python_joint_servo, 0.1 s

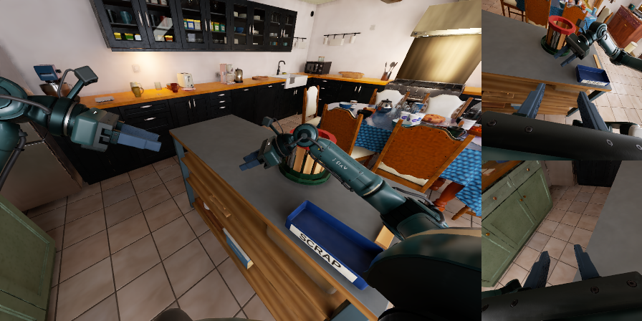R joints 39 52 -24 107 -94 66 -21, 527 -203 180, 47 66 -59, 81 -59 -1, 42. L joints 66 27 -32 95 -82 84 -19, 494 43 321, 7 -85 -52, -98 -16 12, 56. Torso joints 404. Base. Camera 113 -30 491, 78 -29 -56, -35 -94 0
right.servo_j([0.681, 0.905, -0.427, 1.866, -1.647, 1.158, -0.372])
right.gripper.move(0.042)
left.servo_j([1.158, 0.479, -0.554, 1.655, -1.431, 1.471, -0.329])
left.gripper.move(0.056)
torso.move(0.404)
base.move(0.000, 0.000, 0.000)

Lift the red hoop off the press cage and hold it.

right.servo_j([0.681, 0.906, -0.426, 1.865, -1.646, 1.158, -0.373])
left.servo_j([1.158, 0.478, -0.555, 1.656, -1.432, 1.470, -0.327])
base.move(0.047, 0.013, -0.118)
